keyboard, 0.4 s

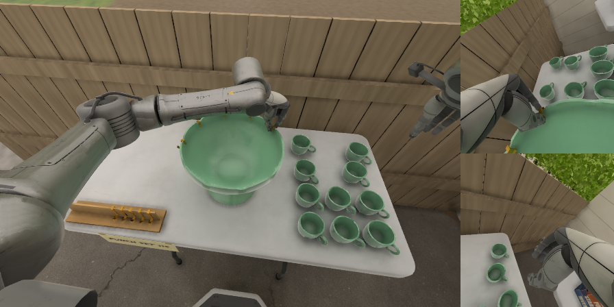R 491 380 396, -1 100 2, 84 0 54, 34, tips 14 25 134, 25 76 136, 6 76 136, -11 77 131. L 146 495 530, 0 100 -1, -86 0 -50, 4, tips 16 -36 134, 17 -63 136, 7 -49 68, -11 -47 60. Base. Head 7 50. Camera 727, 0 77 64, 100 0 0

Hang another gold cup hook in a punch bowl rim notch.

L> a27 r43 w3 e5 j1 z13 thumb -1 8 0 index -1 -9 0 middle 0 1 9 ring 0 3 8
